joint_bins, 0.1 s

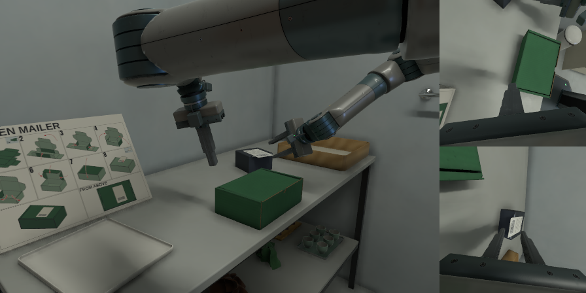R joints 85 36 -122 100 8 -67 27, 786 -262 878, 86 -16 -48, 47 -8 88, 44. L joints 82 25 -89 72 98 -76 -11, 712 94 915, -6 -29 -96, -81 -54 21, 0. Torso joints 732. Base. Camera 55 605 1161, 75 -61 -24, -63 -78 1

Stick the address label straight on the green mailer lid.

128 128 128 128 128 128 128 89 129 130 126 138 123 128 124 0 128 128 128 128
